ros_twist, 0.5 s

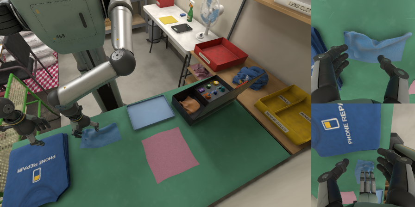R 405 -294 178, 0 0 -100, -100 0 0, 70, tips 0 -45 145, 23 42 147, 0 43 147, -23 43 147. L 404 -112 83, 1 -2 -100, 14 99 -2, 74, tips 0 46 145, 23 -45 147, 0 -45 147, -23 -45 147. Base. Camera 863 120 820, -55 21 -81, 36 93 0

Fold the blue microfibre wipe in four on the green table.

right_twist: {linear: {x: 0.000, y: 0.000, z: 0.000}, angular: {x: 0.00, y: 0.00, z: 0.00}}
right_gripper: {position: 0.070}
right_thumb: {thumb_x: 0.000, thumb_y: 0.000, thumb_z: 0.000}
right_index: {index_x: 0.000, index_y: 0.000, index_z: 0.000}
right_middle: {middle_x: 0.000, middle_y: 0.000, middle_z: 0.000}
right_ring: {ring_x: 0.000, ring_y: 0.000, ring_z: 0.000}
left_twist: {linear: {x: 0.014, y: 0.105, z: 0.026}, angular: {x: 0.01, y: 0.00, z: 0.19}}
left_gripper: {position: 0.076}
left_thumb: {thumb_x: 0.000, thumb_y: 0.000, thumb_z: 0.000}
left_index: {index_x: 0.000, index_y: 0.000, index_z: 0.000}
left_middle: {middle_x: 0.000, middle_y: 0.000, middle_z: 0.000}
left_ring: {ring_x: 0.000, ring_y: 0.000, ring_z: 0.000}
cmd_vel: {linear: {x: 0.000, y: 0.000}, angular: {z: 0.000}}
